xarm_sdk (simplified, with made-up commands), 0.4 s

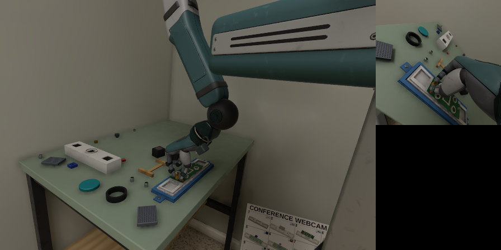R 324 113 838, 5 -6 -100, 89 45 2, 2, tips 16 33 124, 16 58 125, 7 43 71. Base. Camera -108 387 1133, 79 -55 -26, -55 -83 8
arm.set_servo_cartesian([323.6, 113.0, 838.0, 179.1, 4.2, 116.4])
arm.set_gripper_position(22)
arm.move_thumb(15.8, 33.2, 123.8)
arm.move_index(15.8, 58.0, 125.2)
arm.move_middle(6.5, 43.3, 71.5)
base.move(0.0, 0.0, 0.0)

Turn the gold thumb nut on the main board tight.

arm.set_servo_cartesian([323.5, 109.2, 837.1, 179.3, -26.0, 76.4])
arm.set_gripper_position(4)
arm.move_thumb(17.5, 38.7, 122.7)
arm.move_index(16.3, 53.6, 124.3)
arm.move_middle(6.5, 43.5, 69.3)
